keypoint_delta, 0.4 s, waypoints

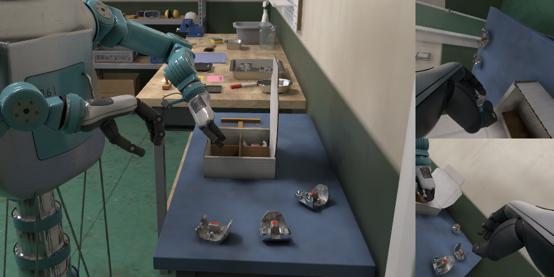R -113 297 787, 51 82 25, 74 -57 36, 19, tips 15 30 125, 21 64 126, 4 64 125. L 36 424 1115, 57 82 7, -11 -1 99, 6, tips 18 -32 107, 18 -62 108, 6 -43 74. Base. Camera 1400, 0 34 94, 100 1 0

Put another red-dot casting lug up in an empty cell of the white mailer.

R500500501504497501497502498t500500499i500500500m500500500 L500500501t500500500i500500500m500500500 B508435525
